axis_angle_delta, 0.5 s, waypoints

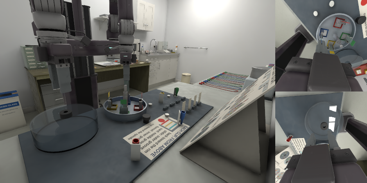R 384 -273 1001, 0 0 -100, -99 -11 0, 43. L 333 34 970, 1 0 -100, 70 -71 0, 0. Base. Camera 815 -388 1129, -65 68 -34, 72 70 3

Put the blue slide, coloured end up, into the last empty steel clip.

right position: 0.0 0.1 0.0; rotation: -0.20 -0.09 -0.98 0.5
left position: 0.1 0.1 -1.1; rotation: -0.84 0.41 -0.35 0.4
base: 0.0 0.0 0.0
